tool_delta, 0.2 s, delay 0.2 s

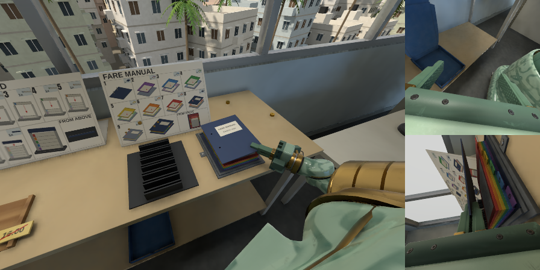R 191 428 388, -83 5 56, 8 100 3, 2. L -355 687 -22, 55 48 68, 78 -2 -62, 110. Base. Head -37 43. Camera 1302, 0 69 73, 100 0 0

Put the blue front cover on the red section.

R500504501500500500498 L500500500 B500500500
